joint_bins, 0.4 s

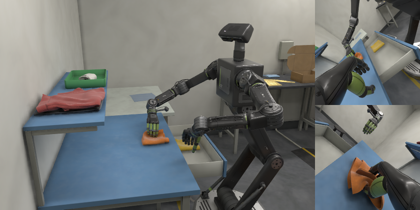R joints 52 31 -68 68 -64 52 97, 517 -55 842, 9 33 -94, -1 94 33, 15, tips 16 33 123, 21 63 125, 4 64 125, -13 60 122, -28 61 109. L joints 31 77 -46 103 123 -63 -88, 372 298 926, 11 -17 -98, 5 98 -17, 47, tips 15 -16 124, 21 -78 125, 4 -78 125, -13 -78 122, -27 -80 109. Torso joints 469. Base. Camera 725 1529 1574, -13 -94 -31, -99 15 -1

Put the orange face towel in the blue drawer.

129 128 127 131 126 127 132 17 129 136 126 128 125 127 128 126 128 128 128 128 129 128 128 128 128 128 128 128 128 128 123 128 128 128 128 128 128 128 128 128 128 128 128 128 128 128 128 128 128 128
